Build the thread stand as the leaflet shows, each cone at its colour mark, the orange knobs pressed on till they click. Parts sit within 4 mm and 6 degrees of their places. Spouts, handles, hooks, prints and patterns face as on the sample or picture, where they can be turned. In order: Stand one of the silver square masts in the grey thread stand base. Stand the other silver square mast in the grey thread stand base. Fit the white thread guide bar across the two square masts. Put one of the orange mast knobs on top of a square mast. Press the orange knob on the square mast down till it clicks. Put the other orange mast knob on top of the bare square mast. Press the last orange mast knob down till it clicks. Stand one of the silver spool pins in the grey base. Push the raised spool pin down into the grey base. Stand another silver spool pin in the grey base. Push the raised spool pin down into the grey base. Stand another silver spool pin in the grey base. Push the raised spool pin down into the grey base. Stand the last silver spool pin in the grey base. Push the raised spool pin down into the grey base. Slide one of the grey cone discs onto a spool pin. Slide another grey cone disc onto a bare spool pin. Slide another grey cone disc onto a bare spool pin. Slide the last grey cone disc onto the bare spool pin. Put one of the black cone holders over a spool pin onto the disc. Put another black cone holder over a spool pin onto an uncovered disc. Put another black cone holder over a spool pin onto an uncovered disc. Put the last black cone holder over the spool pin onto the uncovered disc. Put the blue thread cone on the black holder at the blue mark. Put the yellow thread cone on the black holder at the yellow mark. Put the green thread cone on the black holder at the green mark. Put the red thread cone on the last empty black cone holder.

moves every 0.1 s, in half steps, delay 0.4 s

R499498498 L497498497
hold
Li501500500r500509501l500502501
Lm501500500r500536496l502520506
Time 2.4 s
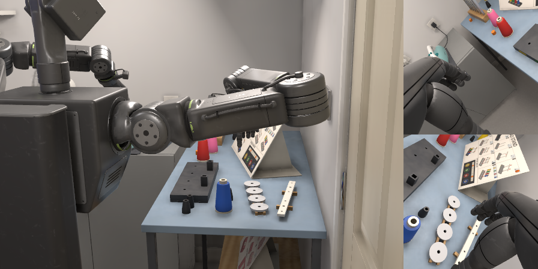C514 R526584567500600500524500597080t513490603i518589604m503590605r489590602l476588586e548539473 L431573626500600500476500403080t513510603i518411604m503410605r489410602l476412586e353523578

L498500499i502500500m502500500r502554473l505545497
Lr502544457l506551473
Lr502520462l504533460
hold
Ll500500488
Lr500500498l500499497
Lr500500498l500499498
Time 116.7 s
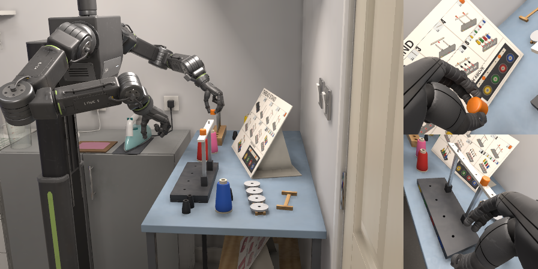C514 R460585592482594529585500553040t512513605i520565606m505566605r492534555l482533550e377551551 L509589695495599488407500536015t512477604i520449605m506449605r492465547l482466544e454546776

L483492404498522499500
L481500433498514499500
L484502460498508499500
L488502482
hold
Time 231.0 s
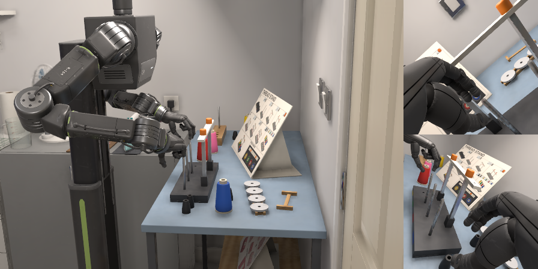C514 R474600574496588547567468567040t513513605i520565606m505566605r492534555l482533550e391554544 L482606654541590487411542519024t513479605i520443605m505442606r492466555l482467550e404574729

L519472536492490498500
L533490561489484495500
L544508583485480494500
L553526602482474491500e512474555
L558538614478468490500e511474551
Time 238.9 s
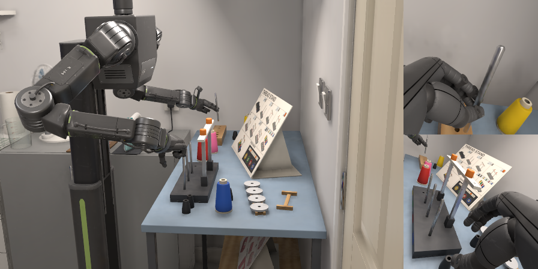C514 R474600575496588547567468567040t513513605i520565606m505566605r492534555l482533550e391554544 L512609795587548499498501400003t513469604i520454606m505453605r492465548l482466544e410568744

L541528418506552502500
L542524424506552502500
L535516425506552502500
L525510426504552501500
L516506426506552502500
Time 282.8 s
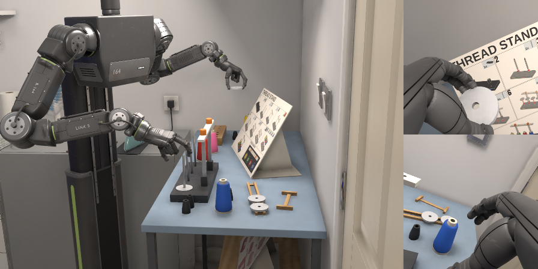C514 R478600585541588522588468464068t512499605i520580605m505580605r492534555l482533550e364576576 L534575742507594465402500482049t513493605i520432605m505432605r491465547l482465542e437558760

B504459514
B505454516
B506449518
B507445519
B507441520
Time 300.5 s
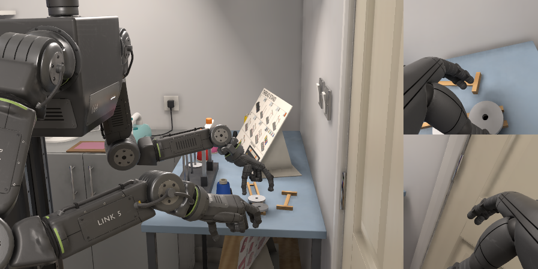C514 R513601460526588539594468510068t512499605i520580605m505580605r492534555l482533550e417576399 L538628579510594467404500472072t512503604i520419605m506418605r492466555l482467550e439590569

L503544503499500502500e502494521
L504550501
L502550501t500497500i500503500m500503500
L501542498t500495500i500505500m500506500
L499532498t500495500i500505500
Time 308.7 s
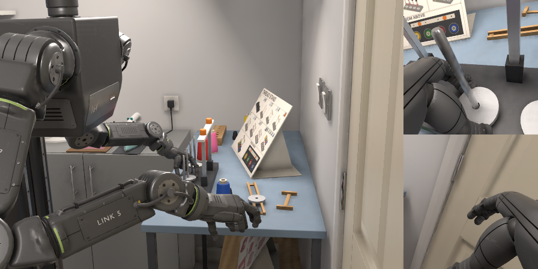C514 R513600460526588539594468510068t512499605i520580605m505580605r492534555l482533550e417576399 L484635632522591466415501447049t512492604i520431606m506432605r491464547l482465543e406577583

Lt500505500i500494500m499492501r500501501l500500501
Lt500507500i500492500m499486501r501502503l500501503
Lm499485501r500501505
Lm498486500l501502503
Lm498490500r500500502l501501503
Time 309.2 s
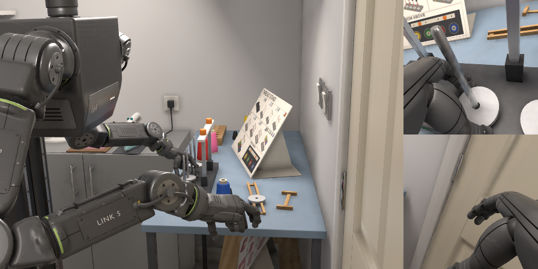C514 R513600460526588539594468510068t512499605i520580605m505580605r492534555l482533550e417576399 L484635632523591466415501447057t512497604i520425606m506429604r491465548l481465544e406577583

L500498500r500500502
L497486503l500501502
L494464507t500501500i500498499m498496500r500500502l500500502
L490436508499498502500m500502500r500500502
L487406503i500498500m501505500
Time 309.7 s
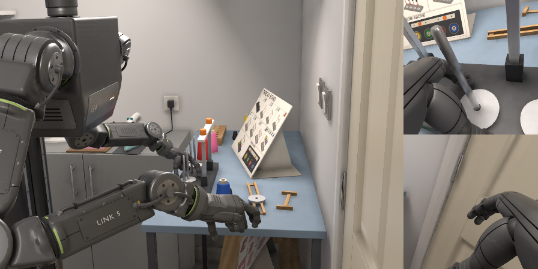C514 R513600460526588539594468510068t512499605i520580605m505580605r492534555l482533550e417576399 L484635632523591466415501447071t512502604i520421606m506415605r492466553l482467548e406577583

L486382492500496500500
L489366480500496500500m501503500
L492360469500496500500
L499360460499494502500e461468500
L507362452501494502500
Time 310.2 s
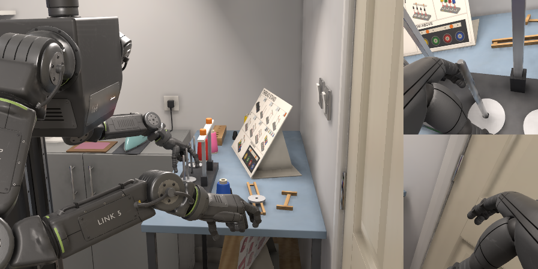C514 R513600460526588539594468510068t512499605i520580605m505580605r492534555l482533550e417576399 L482622633522591466416500446073t512503604i520418605m505417605r492466555l482467550e400573584

L519366445501492502500
L535372439501492502500
L554388438502490501500
L579412441502490501500e535476570
L600450447500490500500e557482578
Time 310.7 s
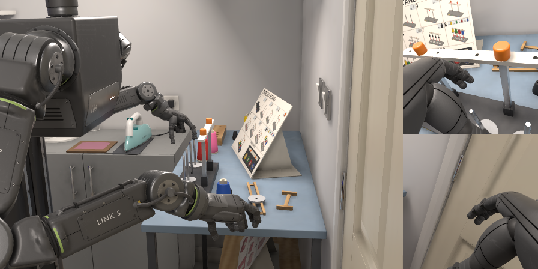C514 R513600460526588539594468510068t512499605i520580605m505580605r492534555l482533550e417576399 L483591624522592469419500442072t512503604i520418606m506418605r492466555l482467550e392566585

L617492453499490502500e574480585
L621530459499490502500e585488575
L616560462502490501500e589504554
L606582463504490501500e588524528
L596598462504490501500e586540505
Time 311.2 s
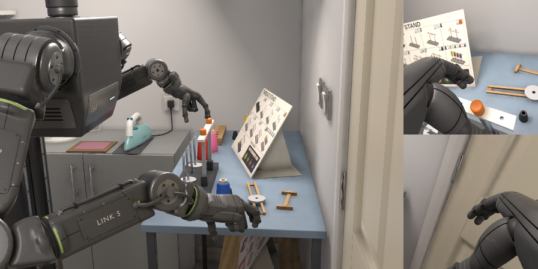C514 R513600460526588539594468510068t512499605i520580605m505580605r492534555l482533550e417576399 L498578614523593471423499437072t512503604i520418606m506418605r492466555l482467550e400563598

L590604459502490501500e584548490
L588606454502490501500
L585596449502492501500
L581578446502494501500
L570556451502496501500
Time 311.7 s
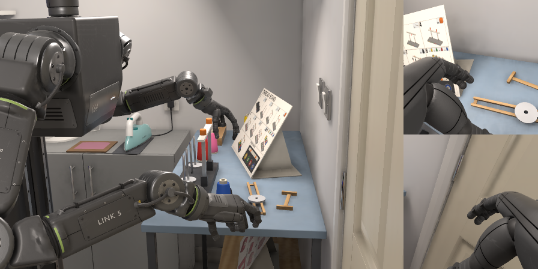C514 R513600460526588539594468510068t512499605i520580605m505580605r492534555l482533550e417576399 L522596606524594474428499431072t512503604i520418606m506418605r492466555l482467550e418567605

L554536461
L534520474
hold
L504502493
hold
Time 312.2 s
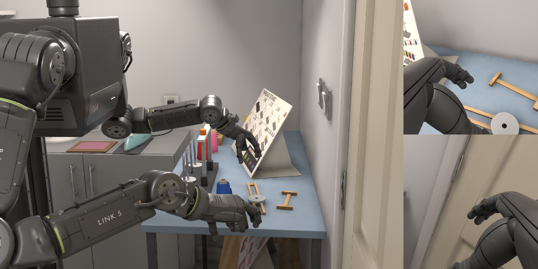C514 R513601460526588539594468510068t512499605i520580605m505580605r492534555l482533550e417576399 L536609597524594476431499428072t512503604i520418606m506418605r492466555l482467550e434576598

hold
hold
hold
L499496502501498498500e501506490
L503490503501498496500e503524466
L507484504e509544430
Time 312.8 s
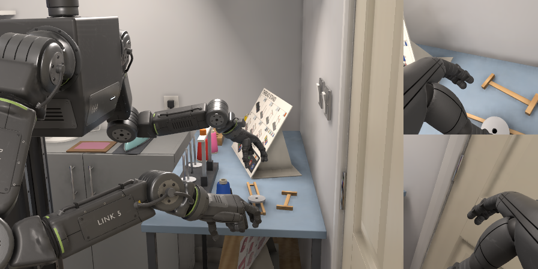C514 R513601460526588539594468510068t512499605i520580605m505580605r492534555l482533550e417576399 L539611595524594476431499428072t512503604i520418606m506418605r492466555l482467550e436577597

L505486504503500497500e517560395
L498494501e523562371
L491504495500500500500e525552372
L486510492499500502500e521536394
L488508492499500504500e515520431
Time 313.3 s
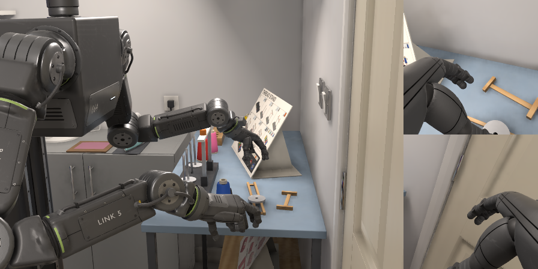C514 R513600460526588539594468510068t512499605i520580605m505580605r492534555l482533550e417576399 L540609596526594477431501428072t512503604i520418606m506418605r492466555l482467550e438583588

Le510510465
hold
hold
hold
L498500499
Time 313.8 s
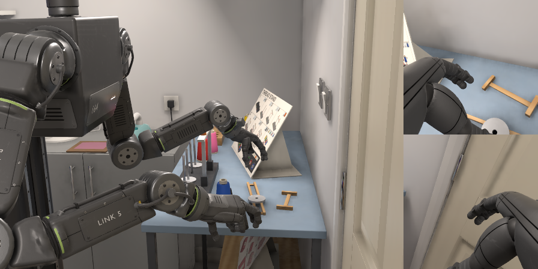C514 R513601460526588539594468510068t512499605i520580605m505580605r492534555l482533550e417576399 L538610595525594476431500428072t512503604i520418606m506418605r492466555l482467550e441590569

L498508499e494498507
L498520501e488496513
L498540501e482494520
L497558503e482496514
L499570504501500498500
L499574502
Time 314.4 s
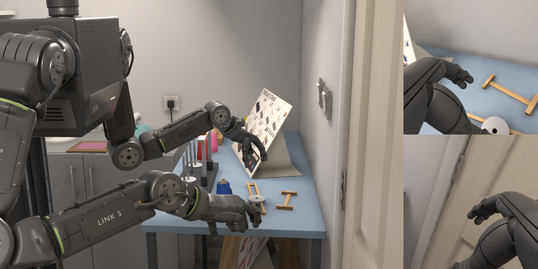C514 R513601460526588539594468510068t512499605i520580605m505580605r492534555l482533550e417576399 L538611595524594476431500428072t512503604i520418606m506418605r492466555l482467550e441590569

L498562499
L498544499e492498506
L498524499e495498511
Le495498509
hold
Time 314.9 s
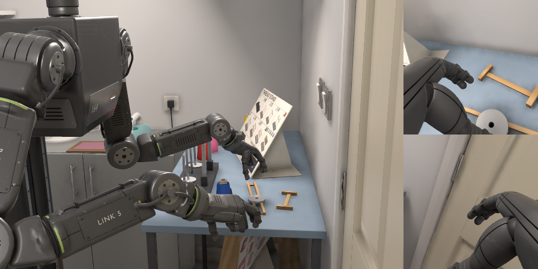C514 R513601460526588539594468510068t512499605i520580605m505580605r492534555l482533550e417576399 L538623596525594476431500428072t512503604i520418606m506418605r492466555l482467550e438590570

hold
hold
L498506499
L498514499
L500530500
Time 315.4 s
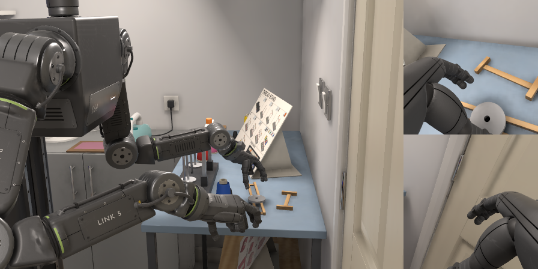C514 R513601460526588539594468510068t512499605i520580605m505580605r492534555l482533550e417576399 L538628595525594477431500428072t512503604i520418606m506418605r492466555l482467550e438590571

L501542498500502500500
L501550498
L501550498t500497500i500502500m500504500
L501542498t500494500i500504500m500506500
L499532498i500504500
L498518499t500495500i500504500m500506501
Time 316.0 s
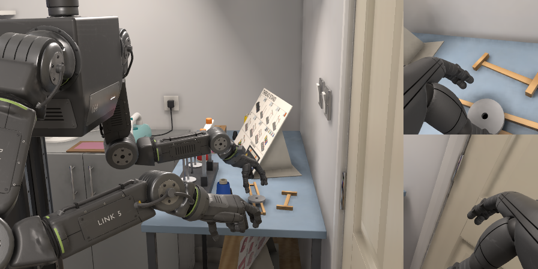C514 R513601460526588539594468510068t512499605i520580605m505580605r492534555l482533550e417576399 L539634595525594476431500428072t512503604i520418606m506418605r492466555l482467550e438590571

L498508499t500495500i500504500m500505501
Lt500495500i500504500m500505500
Lt500495500i500504500m500505500
Lt500495500i500504500m500505500
Lt500501500i500504500m499500500
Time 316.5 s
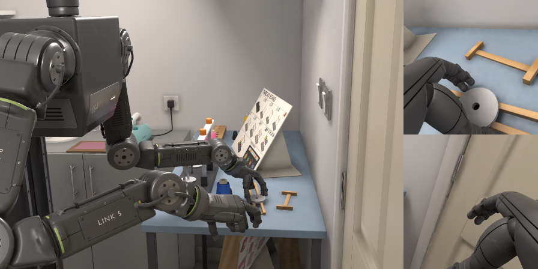C514 R513601460526588539594468510068t512499605i520580605m505580605r492534555l482533550e417576399 L539640595525594476430500428059t512496604i520423606m506425605r492466555l482467550e439590570

Lt500501500i500504500m500499500
Li500505500
hold
Lt500496500i500500499m500502500
L498492499t501490500i500501500m500504499r500500499l501500499
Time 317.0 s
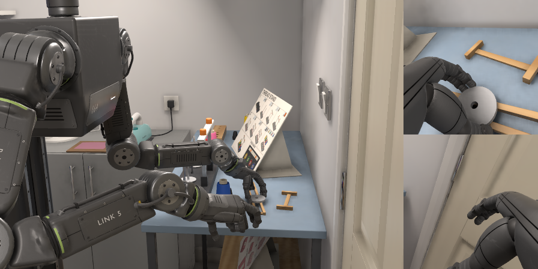C514 R513601460526588539594468510068t512499605i520580605m505580605r492534555l482533550e417576399 L539640595525594476430500428052t512493604i520429606m505428606r492466555l482467550e440590570

L498482501500498500500t501488500i500502500m500505499r500500497l501500498
L498458501i499505500m500505499
L497430503i499506499m500506499l501500498
L496400505498500499500r500500498l501500498
L495376511r500500498
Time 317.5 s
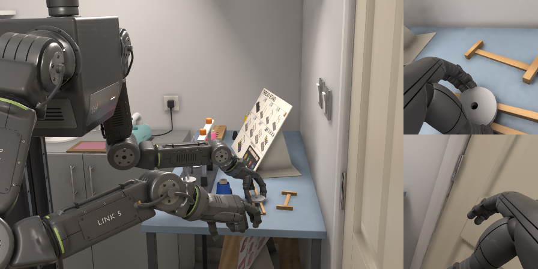C514 R513601460526588539594468510068t512499605i520580605m505580605r492534555l482533550e417576399 L539640595525594476430500428050t512492604i520430605m505429605r492466555l482467549e439590570

L489362518i500505500r500500498l500500498
L484356527500502500500
L473358536r500500498l500500498e500478560
L464362548500504500500e485462591
L450374561e463440620
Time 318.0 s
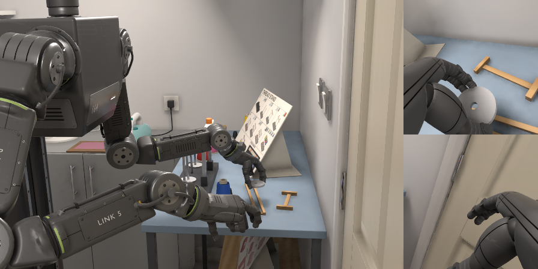C514 R513601460526588539594468510068t512499605i520580605m505580605r492534555l482533550e417576399 L539623596525594476431500428048t513492605i520432605m505429605r492466551l483467546e438589573

L437386572498504499500r500499498l500499499e440418635
L424404581e419402629
L415420589498504499500e403394610
L407438595e397394581
L404454598500504500500e402418546
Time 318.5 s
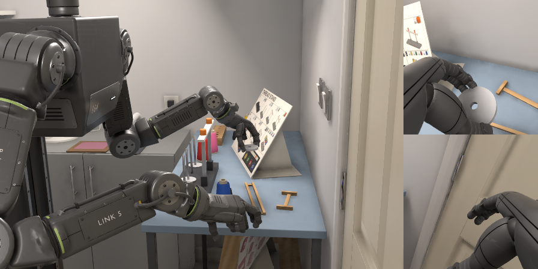C514 R513601460526588539594468510068t512499605i520580605m505580605r492534555l482533550e417576399 L531593607525594476430500429048t513492605i520432605m505429605r492466549l482467544e434581591

L400470601500504500500e413446513
L397486604e425470492
L394502606500502500500e434482482
L396516606501502498500e446486479
L397530604e461500475
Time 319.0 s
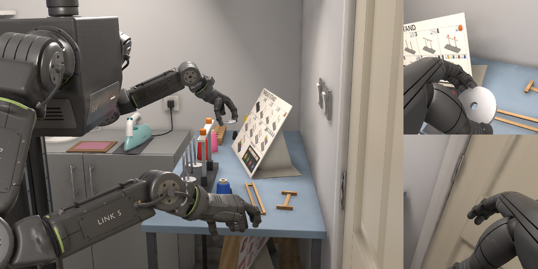C514 R513600460526588539594468510068t512499605i520580605m505580605r492534555l482533550e417576399 L512581626524593474428500431048t513492605i520432605m505430605r492465548l482466543e414563607

L400542601500502500500e475506477
L405556596
L411570590502502501500
L428576573
L449578548
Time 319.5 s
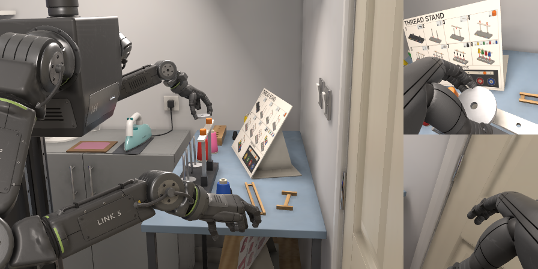C514 R513600460526588539594468510068t512499605i520580605m505580605r492534555l482533550e417576399 L493584646525593473427500432048t513492605i520432605m505429605r492465548l482466543e404561602

L473570524
L493556502
L504536493
hold
hold
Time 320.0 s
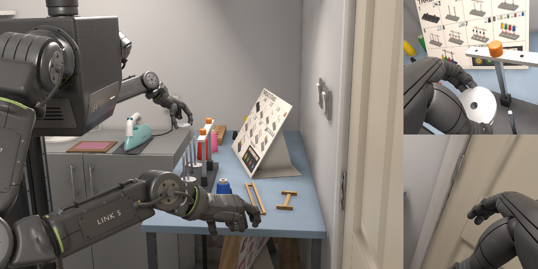C514 R513600460526588539594468510068t512499605i520580605m505580605r492534555l482533550e417576399 L478598662525593473426500433048t513492605i520432605m505429605r492465548l482466543e404563600

hold
hold
L504500493
L508500486499500502500
L518502472501500504500
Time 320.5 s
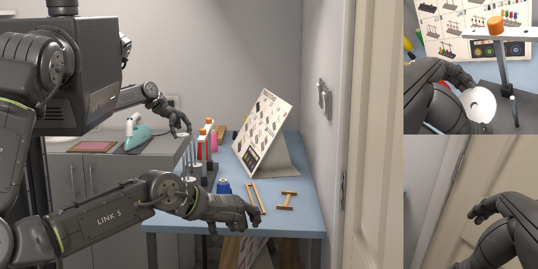C514 R513600460526588539594468510068t512499605i520580605m505580605r492534555l482533550e417576399 L478604661524593474426500433048t513492605i520432605m505429605r492465548l482466543e405565599

L527502462500500506500
L531504455502500507500
L533504455502500507500
L527506464500502506500
L518508474
Lt500491499i499505500m500504500r500499499l500499499
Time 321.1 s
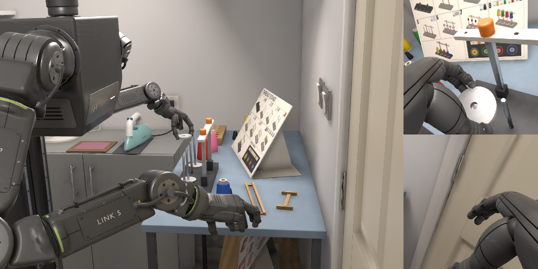C514 R513600460526588539594468510068t512499605i520580605m505580605r492534555l482533550e417576399 L482604657522594474426499433048t513492605i520432605m505429605r492465548l482466543e405566598

hold
L501500496
hold
hold
hold
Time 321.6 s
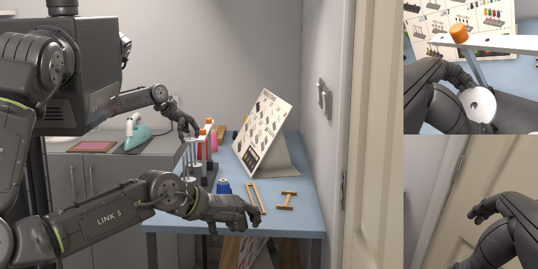C514 R513600460526588539594468510068t512499605i520580605m505580605r492534555l482533550e417576399 L486606651519595474426496433049t512492605i520432605m505429605r492465547l482466543e405566598

L500504500
L500508500
L500512500
L498512499
L498508499
L498504499
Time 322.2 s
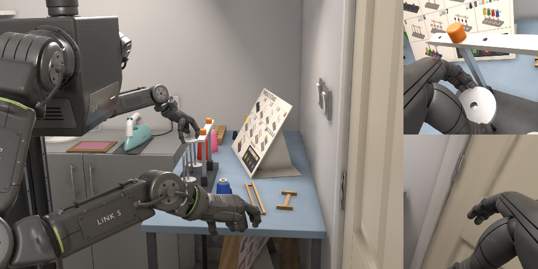C514 R513600460526588539594468510068t512499605i520580605m505580605r492534555l482533550e417576399 L486607651519595474426496433049t512492604i520432605m505429605r492464547l482465543e405567597

hold
hold
hold
L501508498
L501520498
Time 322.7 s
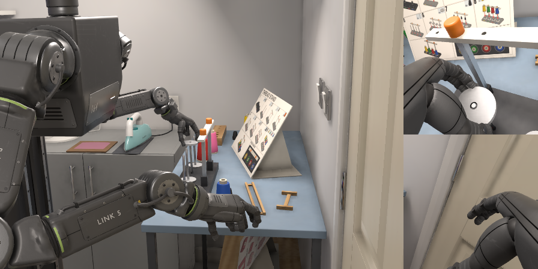C514 R513600460526588539594468510068t512499605i520580605m505580605r492534555l482533550e417576399 L486609651519595474426496433049t512492604i520432605m505429605r492464547l482465543e406567597

L501544498497498497500
L500566500495498495500
L500586500493498494500
L500594500493500494500
L501590498493500494500
L501578498493500494500
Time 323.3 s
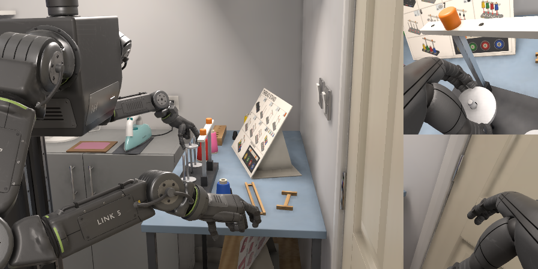C514 R513600460526588539594468510068t512499605i520580605m505580605r492534555l482533550e417576399 L486615651520594473426496433049t512492604i520432605m505429605r492464547l482465543e407569596

L501558498
L501540498
hold
L498508499t501493500i499504500m500503500
L498502499t500498500i500501500m500501500
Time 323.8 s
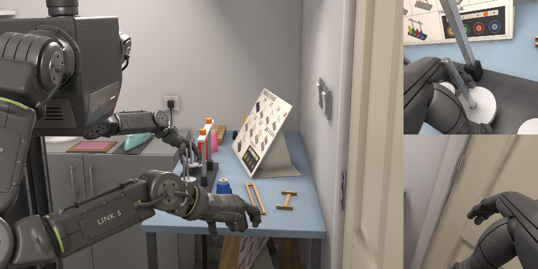C514 R513600460526588539594468510068t512499605i520580605m505580605r492534555l482533550e417576399 L487632651524592468426496433049t512492604i520432605m505429605r492464547l482465543e414574594

L498504499t500501500i500499500m500499500
Lt500501500i500499500m500498500
Lt500501500i500498500
Lt500502500i500497500m499497501
Lt500505500i500493500m499493501r500500501l500500501
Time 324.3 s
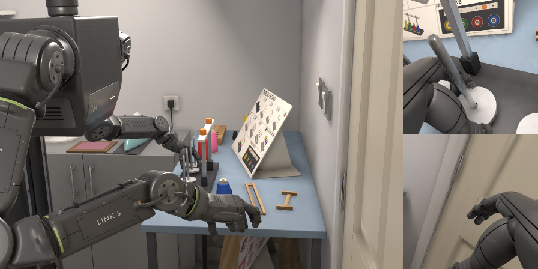C514 R513600460526588539594468510068t512499605i520580605m505580605r492534555l482533550e417576399 L487634651524592468426496433050t512493604i520431606m506429605r492464547l482465543e415575594

Lt500508500i500491500m499488500r500502503
Lt501506500m499487500r500501505l500501503
Lt501503500m498488500r500501503l501503504
Lm498491500r500500502l501502505
L499496502r500499503l500500503
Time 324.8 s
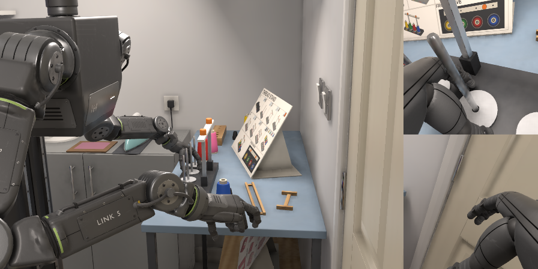C514 R513600460526588539594468510068t512499605i520580605m505580605r492534555l482533550e417576399 L487635651524592468426497433061t512498605i520424606m506426605r492465548l482465543e415575594

L497486503r499500503l500500502
L494466507500498500500t500494500i500505500m500506501r500500504l500500502
L492440506t500489500i500510500m501512500r500501502
L493412502499494498500t500488500i500511500m501512500
L497386495497492495500t500496500i500504500m500512500
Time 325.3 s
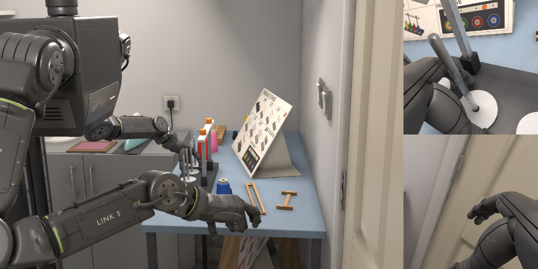C514 R513600460526588539594468510068t512499605i520580605m505580605r492534555l482533550e417576399 L486634651524592468426496433072t513502604i520420606m505414605r492465553l482467548e415575594

L504368487496488493500t500496500i500504500m500505500
L509360482496486491500m500505500
L515358475496484491500i500501500m500501500
L519358470496484491500t500493499i499503499m500504499r500500499l500500499
L525360461496484491500t500499500i500501500m500501500r499500500l501500500
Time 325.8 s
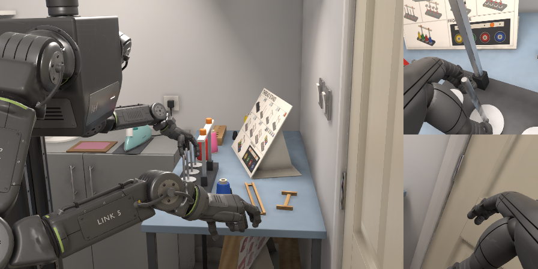C514 R513600460526588539594468510068t512499605i520580605m505580605r492534555l482533550e417576399 L486616652527591469429497430048t513491605i520431606m505430605r492466555l482467550e408571595

L529364456494484490500t500495500i500503500m500503500r500500499l500500499
L536370446494482490500t500502500i500499500m500501500r500500501l500500501
L545378436494480490500e499480525
L555394422494480490500e502474530
L563416407494480490500e507470535
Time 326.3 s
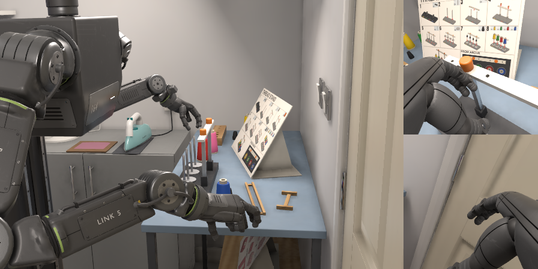C514 R513600460526588539594468510068t512499605i520580605m505580605r492534555l482533550e417576399 L490588646536588471437500422040t513486604i520434605m505433605r491466555l482467550e402567596

L571444395495482488500e516478533
L575474386495482488500e526482534
L576506384495482488500e534494528
L573534385492482490500e546514515
L568556390492482490500e553536496
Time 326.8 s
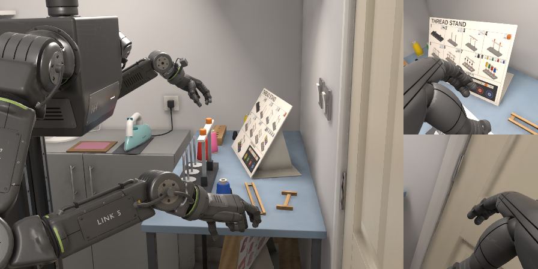C514 R513600460526588539594468510068t512499605i520580605m505580605r492534555l482533550e417576399 L502568630546585474449501414041t513488604i520433605m505434605r492466556l482467550e404562601

L564574397494484490500
L555588405496484491500
L547600411496484491500
L535612418496486491500e524578413
L524620428496488491500e506570402
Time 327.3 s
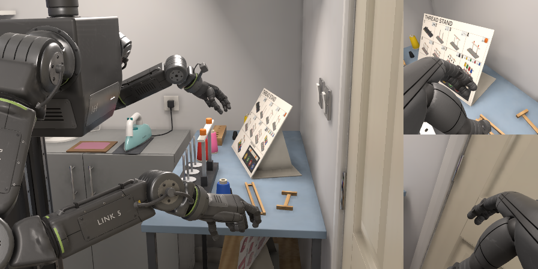C514 R513600460526588539594468510068t512499605i520580605m505580605r492534555l482533550e417576399 L519576606556580478462501407041t513488604i520433605m505434605r492466556l482467550e413566603

L505622445496490493500e486552407
L484618469497490495500e465528424
L458608501497492495500
L435596532499494498500
L427584554499494498500
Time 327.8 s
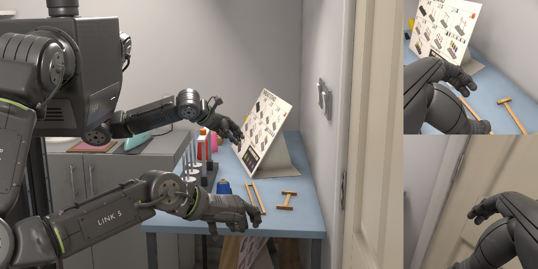C514 R513601460526588539594468510068t512499605i520580605m505580605r492534555l482533550e417576399 L525600592562576482472500404041t513488604i520433605m505434605r492466556l482467550e417580587

L429574561
L443562557e459478499
L461546543e474486503
L476530527500498500500e487492503
hold
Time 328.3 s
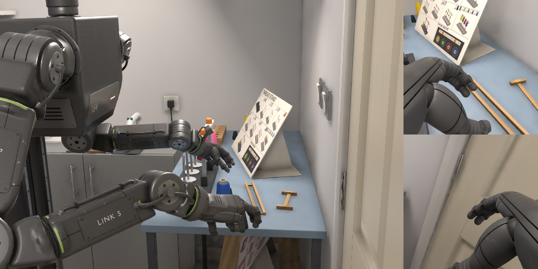C514 R513600460526588539594468510068t512499605i520580605m505580605r492534555l482533550e417576399 L513618599565575484476500403041t513488604i520433605m505434605r492466556l482467550e405578579

hold
L498502501
hold
hold
hold
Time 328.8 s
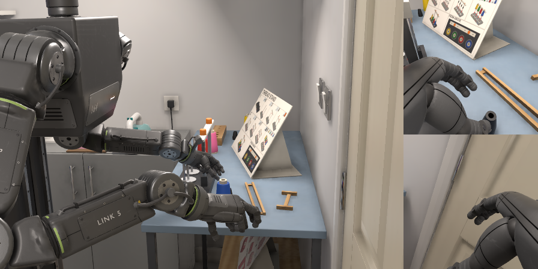C514 R513600460526588539594468510068t512499605i520580605m505580605r492534555l482533550e417576399 L509623603565575484477500403041t513488604i520433605m505434605r492466556l482467550e402576580

hold
L500500500
L502500501
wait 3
L504508499
L509520498
L518540497501500498500
L524554496
